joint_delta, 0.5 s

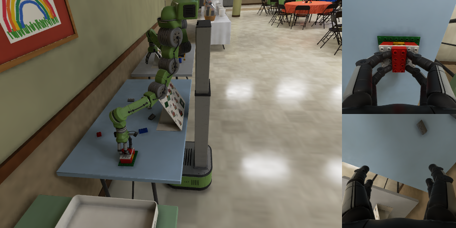R joints 46 -20 80 53 118 150 47, 360 -485 1043, 0 0 -100, 90 43 0, 126, tips 18 -74 147, 18 74 147, -18 74 147, -18 -74 147. L joints 55 9 20 62 144 111 1, 338 562 839, 0 0 -100, -3 100 0, 30, tips 18 23 146, 18 -23 146, -18 -23 146, -18 23 146. Torso joints 831. Base. Camera -103 1434 1680, 14 -83 -54, -99 -13 -6

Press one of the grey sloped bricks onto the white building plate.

R500501499500501499501500m500500500r500500500 L446409581586439611408519t500509500i500491500m500491500r500510500
